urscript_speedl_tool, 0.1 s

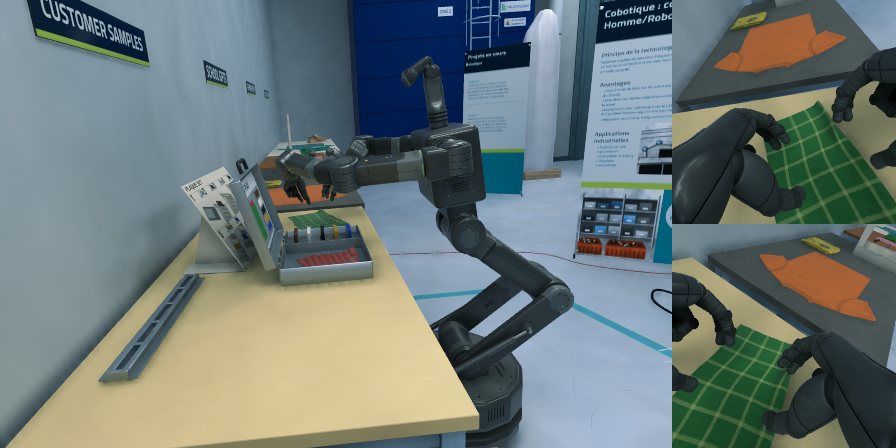R -54 343 1699, -35 93 -13, -38 -1 93, 55, tips 15 12 125, 24 82 125, 6 82 125, -10 40 66, -21 39 60. L -148 343 1661, 34 93 16, 38 2 -93, 54, tips 15 -12 124, 24 -82 125, 7 -82 125, -10 -40 66, -22 -39 60. Base. Camera 1245, -2 26 96, 100 7 0

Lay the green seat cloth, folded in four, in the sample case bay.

speedl(in_tool([-0.046, -0.010, 0.110, -0.07, 0.04, -0.03]), a=5) # right
rq_move(110) # right
set_thumb([0.000, 0.000, 0.000]) # right
set_index([0.000, 0.000, 0.000]) # right
set_middle([0.000, 0.000, 0.000]) # right
set_ring([0.000, 0.000, 0.000]) # right
set_little([0.000, 0.000, 0.000]) # right
speedl(in_tool([-0.052, 0.015, 0.109, 0.07, -0.04, 0.02]), a=5) # left
rq_move(110) # left
set_thumb([0.000, 0.000, 0.000]) # left
set_index([0.000, 0.000, 0.000]) # left
set_middle([0.000, 0.000, 0.000]) # left
set_ring([0.000, 0.000, 0.000]) # left
set_little([0.000, 0.000, 0.000]) # left
set_base([0.000, 0.000, 0.00])
